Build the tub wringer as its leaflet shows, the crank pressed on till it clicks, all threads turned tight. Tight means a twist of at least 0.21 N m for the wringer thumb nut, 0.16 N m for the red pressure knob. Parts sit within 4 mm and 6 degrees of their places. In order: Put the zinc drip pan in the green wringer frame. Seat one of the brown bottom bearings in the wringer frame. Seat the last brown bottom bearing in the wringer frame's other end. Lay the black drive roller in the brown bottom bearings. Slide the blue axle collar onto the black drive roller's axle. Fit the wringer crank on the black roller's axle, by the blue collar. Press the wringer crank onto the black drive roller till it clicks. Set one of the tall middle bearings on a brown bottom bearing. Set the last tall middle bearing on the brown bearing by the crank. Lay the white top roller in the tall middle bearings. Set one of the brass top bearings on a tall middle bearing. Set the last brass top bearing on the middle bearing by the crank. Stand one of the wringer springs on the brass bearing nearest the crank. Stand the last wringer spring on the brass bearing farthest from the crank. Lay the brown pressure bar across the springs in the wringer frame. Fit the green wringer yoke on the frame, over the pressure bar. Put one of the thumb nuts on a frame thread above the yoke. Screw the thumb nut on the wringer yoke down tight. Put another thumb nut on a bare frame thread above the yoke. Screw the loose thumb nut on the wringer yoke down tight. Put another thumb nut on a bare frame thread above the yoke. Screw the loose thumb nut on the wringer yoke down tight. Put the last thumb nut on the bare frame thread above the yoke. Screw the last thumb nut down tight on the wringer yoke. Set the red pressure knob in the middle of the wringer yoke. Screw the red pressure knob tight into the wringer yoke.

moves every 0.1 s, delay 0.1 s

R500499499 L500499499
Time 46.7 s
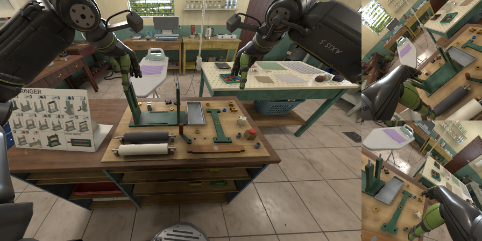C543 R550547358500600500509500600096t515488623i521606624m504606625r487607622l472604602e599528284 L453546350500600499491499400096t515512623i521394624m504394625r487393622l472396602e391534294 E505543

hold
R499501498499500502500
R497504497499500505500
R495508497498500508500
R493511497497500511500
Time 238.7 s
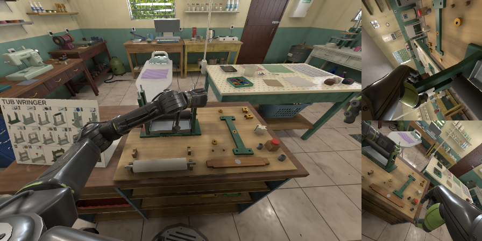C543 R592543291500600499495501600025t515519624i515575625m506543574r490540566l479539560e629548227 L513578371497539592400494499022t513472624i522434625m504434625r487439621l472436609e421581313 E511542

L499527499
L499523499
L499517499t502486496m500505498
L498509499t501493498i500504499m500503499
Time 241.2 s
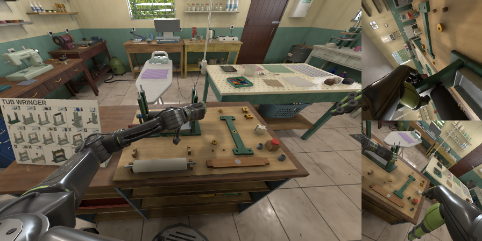C543 R592543291500600499495501600096t515488623i521604625m504606625r487606622l472604602e629548227 L513593371497538592400493499035t515478624i521428626m504428625r487427622l472425609e420589309 E511542

hold
hold
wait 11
E496500
E478500
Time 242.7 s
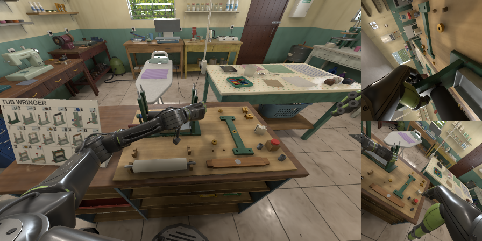C543 R592543291500600499495501600096t515488623i521601626m504606625r487607621l472604602e629548227 L513593371497538592400493499035t515478624i521428626m504428625r487427622l472425609e420589309 E511542

E451500
E430500
E428500
E448500
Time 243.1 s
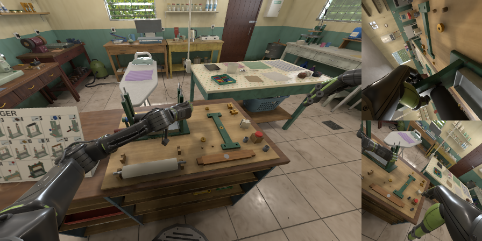C543 R581543305500600499479501598096t515487623i521601626m504606625r487607621l472604602e627548248 L490593372482538591402493483035t515478624i521428626m504428625r487427622l472425609e408589296 E502542

hold
hold
hold
hold
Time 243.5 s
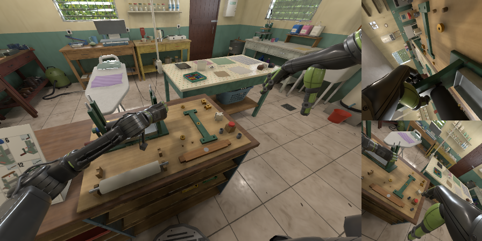C543 R566543319500600499462501593096t515488623i521601626m504606625r487607621l472604602e621548271 L464593368466538586406493466035t515478624i521428626m504428625r487427622l472425609e397589279 E492542

hold
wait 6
R497506506501501497500t500512502i500496500m500492501r500492500l500495503 L503494489t500504500i500496500m500495500r500496500l500496500
R495514515501503493500t500517502i500491500m500487501r500487500l500491505 L507489479
R493523525502504489500m500488500r500488500l500492504 L510485471500500499500
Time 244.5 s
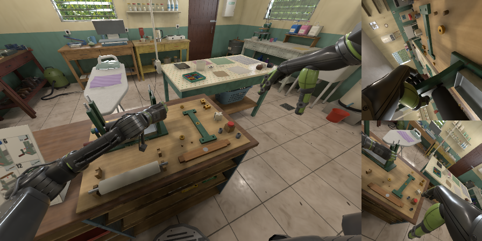C543 R565546321503600500463501593091t516494624i521597627m504602626r487602621l472602604e621548272 L465592365466538586406494466039t515480624i521426626m504426625r487425622l472423609e397589279 E492542

R491529533502505487500t499510499i500495498m500489499r500488500l501491504 L509482467499499498500
R491532536503506486500t499509500i500493499m500489500r500487500l500489503 L499479466497495495500
R491534537503506485500t500512500i500490500m500488500r500488500l500488502 L486477466494491491500
R491534536503506485500t500505500i500488500m500488500r500489500l500489500 L473476467491487487500
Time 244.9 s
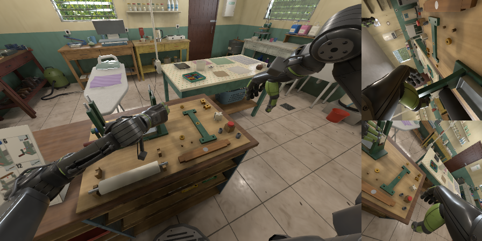C543 R563558336523597501471505596063t515509625i521588625m504586625r487585621l473587609e616550281 L466584351465542583408498462044t515482624i521424626m504423625r487423622l472421609e396589278 E492542

R490534536503506485500t500503500i500491500m500495500r500495500l500497500 L465474468488485485500e486487496
R491534537504506485500t500502500m500496500r500497500l500497500 L461474469487484484500e483484495
R491534537504506485500t500503500m500498500l500499500 L460474469488483484500
R491534537503506485500t500499500m500499500 L461475469488483484500
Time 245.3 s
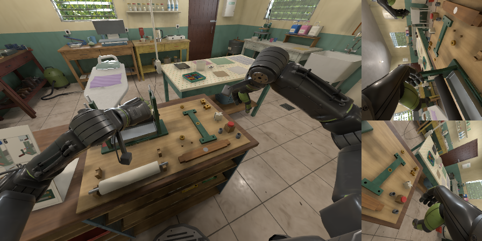C543 R560574352544590502481507598048t515515625i521577626m504578625r487578621l472580610e607555293 L452575338460563566419509442044t515482624i521424626m504423625r487423622l472421609e391585276 E492542

R492534537503506485500t500505499i500496499m500498499 L460474469487483483500
R492535537504506485500t500502500i500499500m500499500e469509523 L460474469487483483500e475471486
R492535537504506484500 L460474469487483484500e466460477
R492534537504506485500 L459474469487483484500e463456466
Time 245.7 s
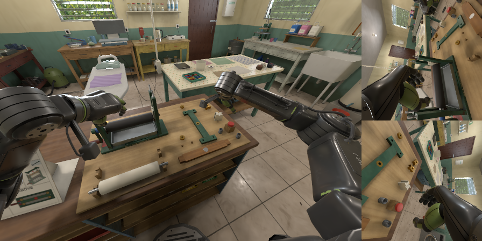C543 R558588368562578500491507599043t515518624i521575625m504576625r487577621l473579609e595560303 L435565324464583543439514422044t515482624i521424626m504423625r487423622l472421609e382577272 E492542

R492535537503506485500 L459474469487483483500e465458457
R493535537503506485500 L460474469488483483500e470464452
R494534536503505486500 L460475469488484484500e479476457
R495527530503504488500 L460476469488484484500e485480459
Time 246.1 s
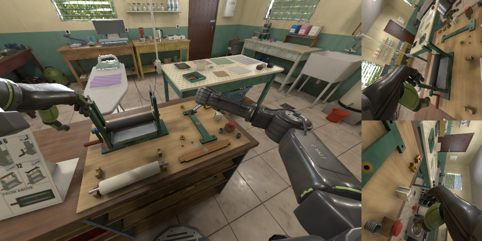C543 R555603384578562496502504600043t515518625i521576626m504576625r487577621l473579609e578565312 L418555310478596519464510407044t515482624i521424626m504423625r487423622l472421609e368559254 E492542

R497519521503503491500 L462477471488484484500e488483462
R500510510 L469480475490487487500
R502503503501500499500 L478485481493491491500
L490492490496495495500
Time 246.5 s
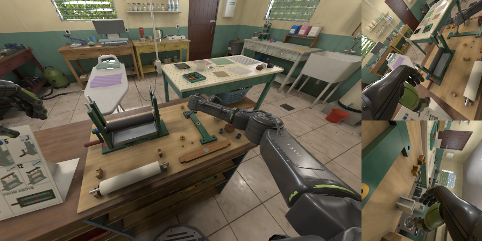C543 R554610392584554494506501600043t515518625i521576626m504576625r487577621l473579609e563569315 L404547298497600501485501401044t515482624i521424626m504423625r487423622l472421609e364552238 E492542

L498497497
hold
hold
hold
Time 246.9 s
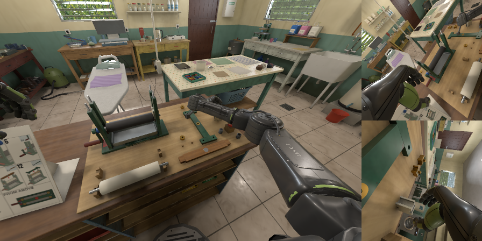C543 R554611392584554495506501600043t515518625i521576626m504576625r487577621l473579609e563569315 L402546297500600499488499401044t515482624i521424626m504423625r487423622l472421609e363552236 E492542

hold
L502499498
L503499499
hold
hold
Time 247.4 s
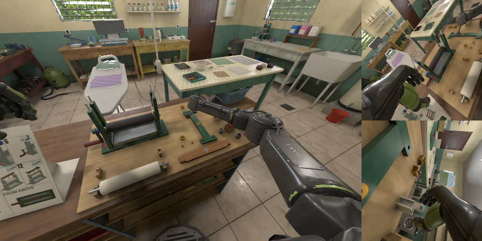C543 R554610392584554495506501600043t515518625i521576626m504576625r487577621l473579609e563569315 L402546297500600499488499401044t515482624i521424626m504423625r487423622l472421609e363552236 E492542

L502499499
hold
R501503499
R501511499
R501518498
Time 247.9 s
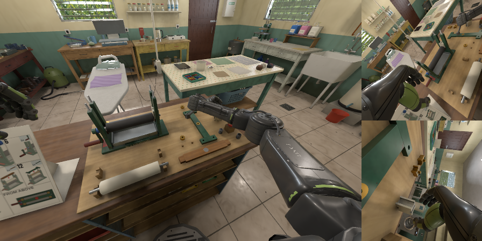C543 R554611392584554495506501600043t515518625i521576626m504576625r487577621l473579609e563569315 L403546297500600499488499401044t515482624i521424626m504423625r487423622l472421609e363552236 E492542

R501520498
R501516499
R501507499501500501500
hold
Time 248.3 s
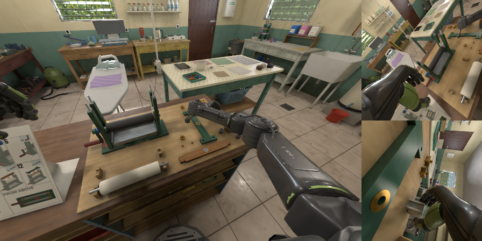C543 R554619392584554494506501600043t515518625i521576626m504576625r487577621l473579609e561573314 L403546297500600499488499401044t515482624i521424626m504423625r487423622l472421609e363552236 E492542

hold
Rt500511500i500489500m500489500r500489500l500490500
Rt500512500i500488500m500488500r500488500l500489500
Rt500504500i500497500m500498500r500493500l500493500
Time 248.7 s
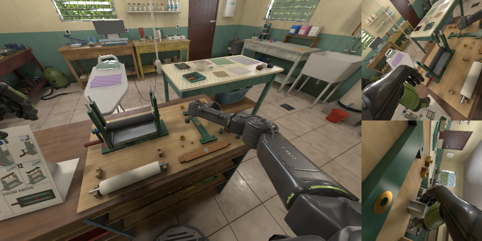C543 R554619392584554495506500600039t515520625i521574626m504574626r487575622l472577609e562574314 L403546297500600499488499401044t515482624i521424626m504423625r487423622l472421609e363552237 E492542

Rt501514496i500492498m500496498r500495500l500495500
Rt502524492i500488496m500494497r500495500l500494500
Rt503530488i500482494m500490497r500495500
Rt503529488i499481494m501490497
